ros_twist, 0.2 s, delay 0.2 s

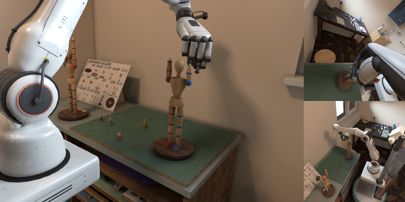R 594 -181 323, 1 -1 -100, -56 -83 0, 0, tips 24 56 155, 26 75 157, 10 64 89, -14 61 80, -31 59 73. Base. Camera -158 -517 435, 78 56 -29, 59 -81 4

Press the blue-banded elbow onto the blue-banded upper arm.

twist: {linear: {x: -0.161, y: -0.012, z: 0.124}, angular: {x: -0.01, y: 0.01, z: -0.55}}
gripper: {position: 0.000}
thumb: {thumb_x: 0.000, thumb_y: 0.000, thumb_z: 0.000}
index: {index_x: 0.000, index_y: 0.000, index_z: 0.000}
middle: {middle_x: 0.000, middle_y: 0.000, middle_z: 0.000}
ring: {ring_x: 0.000, ring_y: 0.000, ring_z: 0.000}
little: {little_x: 0.000, little_y: 0.000, little_z: 0.000}
cmd_vel: {linear: {x: 0.000, y: 0.000}, angular: {z: 0.00}}
